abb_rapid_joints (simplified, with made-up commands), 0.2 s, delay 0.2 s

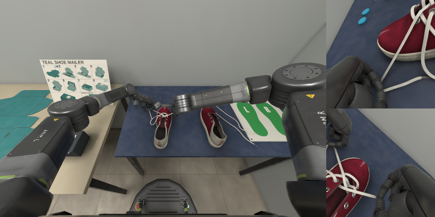R joints 101 25 -118 108 48 -67 99, 498 -70 96, 0 -3 -100, 100 -1 0, 0, tips 18 39 107, 19 52 109, 6 44 68, -10 42 60, -22 40 55. L joints 77 20 -97 46 123 -47 -54, 603 98 1, -9 -4 -99, -43 90 0, 0, tips 17 -38 107, 19 -51 108, 7 -44 65, -10 -42 58, -21 -41 53. Torso joints 274. Base. Head 0 46. Camera 102 0 601, 65 0 -76, 0 -100 0
T_ROB_R: MoveAbsJ [100.5,25.0,-117.7,107.8,47.9,-66.5,98.7], v10, fine, tool0;
T_ROB_R: g_MoveTo 0.0;
T_ROB_R: Set_thumb [17.7,39.5,106.6];
T_ROB_R: Set_index [19.3,52.0,108.7];
T_ROB_R: Set_middle [6.5,43.9,67.7];
T_ROB_R: Set_ring [-9.7,41.5,60.3];
T_ROB_R: Set_little [-21.7,40.4,54.6];
T_ROB_L: MoveAbsJ [76.7,20.5,-97.5,46.4,123.1,-47.3,-54.4], v10, fine, tool0;
T_ROB_L: g_MoveTo 0.0;
T_ROB_L: Set_thumb [17.4,-38.1,106.7];
T_ROB_L: Set_index [19.1,-50.8,108.3];
T_ROB_L: Set_middle [6.7,-44.4,65.3];
T_ROB_L: Set_ring [-10.1,-41.6,58.3];
T_ROB_L: Set_little [-21.4,-40.8,52.9];
Set_torso [273.8];
Set_base [0.0,0.0,0.0];
Set_head [0.0,45.8];

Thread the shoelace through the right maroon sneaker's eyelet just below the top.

T_ROB_R: Set_thumb [18.4,42.9,104.6];
T_ROB_R: Set_index [19.9,48.3,106.2];
T_ROB_R: Set_middle [6.5,43.9,67.8];
T_ROB_R: Set_ring [-10.6,41.0,59.6];
T_ROB_R: Set_little [-21.5,40.4,54.7];
T_ROB_L: MoveAbsJ [75.8,17.3,-96.3,39.9,123.2,-48.0,-55.8], v150, fine, tool0;
T_ROB_L: Set_thumb [17.4,-35.0,105.6];
T_ROB_L: Set_index [18.2,-56.8,107.2];
T_ROB_L: Set_middle [6.8,-43.9,68.4];
T_ROB_L: Set_ring [-10.0,-41.5,62.7];
T_ROB_L: Set_little [-20.6,-38.8,56.8];
Set_base [-0.1,0.1,0.0];
